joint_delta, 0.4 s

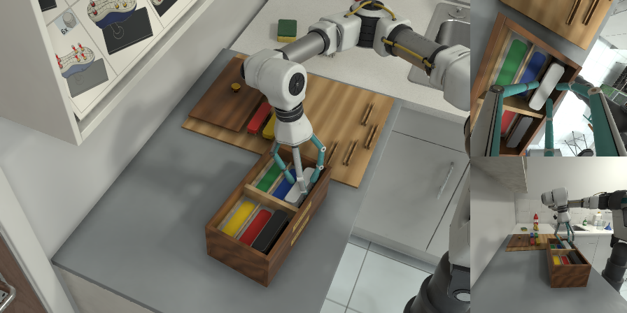R joints 80 47 -79 109 -81 99 79, 378 -119 116, -25 7 -97, -93 26 26, 40, tips 0 -31 200, 19 14 199, -21 14 198. Torso joints 418. Base. Camera 301 682 1087, 20 -64 -74, -96 -29 0

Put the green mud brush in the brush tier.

R530538524500527539467509t500499500i507502501m495502501 B500500500
